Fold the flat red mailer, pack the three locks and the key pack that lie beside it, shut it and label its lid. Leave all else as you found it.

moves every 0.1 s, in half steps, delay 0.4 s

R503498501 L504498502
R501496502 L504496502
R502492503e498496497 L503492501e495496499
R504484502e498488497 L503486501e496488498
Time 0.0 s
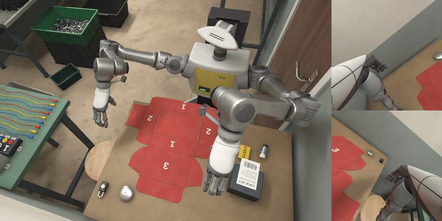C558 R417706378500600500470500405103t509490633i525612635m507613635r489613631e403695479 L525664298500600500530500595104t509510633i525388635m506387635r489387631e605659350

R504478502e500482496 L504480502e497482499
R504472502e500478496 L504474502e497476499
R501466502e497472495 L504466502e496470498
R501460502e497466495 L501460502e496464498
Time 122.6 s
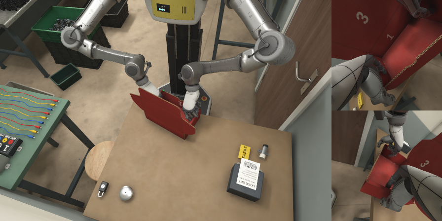C558 R468726407496600503573504431008t515529633i519558632m507549568r489550564e374660459 L520727389540591498547481586044t512490634i516407635m507453581r489457571e583627390

R498506501
R498512501
R498520501i500494498
R498524501i500494497 Lr499498502
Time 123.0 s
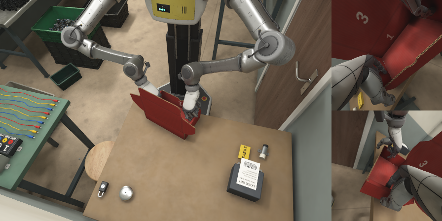C558 R468727407498600501573502432007t515530633i520557632m507549568r489550564e373661462 L520727389541591498547481586044t512490634i516408635m507453581r489457571e583627390

R497528502i500494497
R495532503 Lm500500499
R494536506
R494538506m500500505
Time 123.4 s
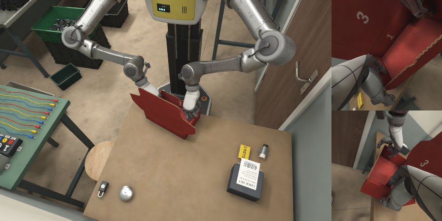C558 R468728407499600501573501432006t515530633i520555632m507550565r489550564e373662463 L520727389540592498547481586044t512490634i517407635m507453581r489457572e583627390

R492538507m500501507
Ri501499500r500500501
Rm500501509 Li498502500
Rt500500499i501500500 Lr500499502
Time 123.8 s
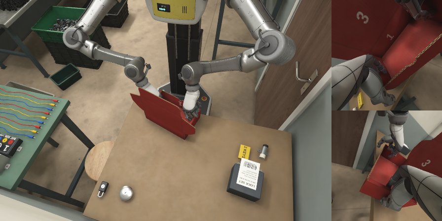C558 R469729406498600500573501432005t515529633i520552630m507549563r489550563e374663462 L520727389540591498547481586044t512490634i516407635m506453580r489456572e582627390

Rm499501510 Lm501500500
Ri500500501m499502511
Ri500501501 Lt500501500m500500501r499499501
R492530507t500499501i500502501m500502512 Lt500498500i500504500r499500500
R496516505505502501500m500502512 Lt501494500i500508500
R499508503508500505500i499501500m500502512 L508518505508500498500t501491500i500511500
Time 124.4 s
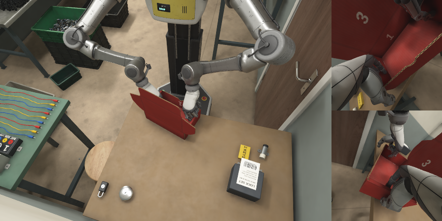C558 R469729406497600500573502432005t515529633i521553630m507548562r489550564e374663462 L520727389541591498547481586044t512490634i516407635m507453580r490457572e582627390

R503504501510498508500m499501511 L502502508503500501500t501490500i500512500
R503502501512498512500 L498478508501500502500t501492500i500511500
R505504504511496514500m500499504 L496448509t501493500i500511500e503464498
R504498507507496512500i499504501r500498501 L493432509503504501500t501493500i500505500e508444498
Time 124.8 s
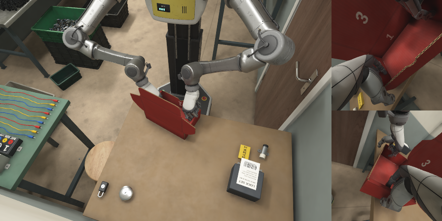C558 R468728407496600501573504432008t515528633i521556632m508550567r489550564e374662462 L520727389541591498547481586038t512487634i516412635m507453581r490457571e582627390

R501498506503498505500t500501500i498510502m500497500r500497503e508490486 L493434504503512501500t501492500i500505500e512442500
Ri498512503m500497501e502492492 L494454494505520501500t500498500i501506499m500500499r501500499e519452505
Ri498510503m500499501r500498504 L495482484508528502500t501489497i502516496m500500497r501500497e524468509
R502500499i499506502m500500502r501498503 L496498477508534502500t500499500i499500500m500500499r501500500e526474508
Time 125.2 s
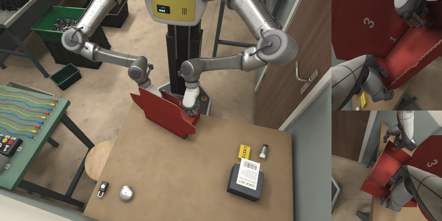C558 R469729406486599509574516434008t515528634i520556632m507550576r489549564e377658455 L519720390540592498547481586022t514477634i516425636m507453581r489457572e583624390

Rm500500502r501498503 L497502476509536504500t500498500i499499500m500500501r500500501e525478511
Ri499502500r500498502 L496502477508536505500t500493499i500504499m500500499r500500499e520478509
Rr500499501 L494500478508536505500t500501501i500496501m500500501r499500500e519478508
L497502479509536504500e511480507
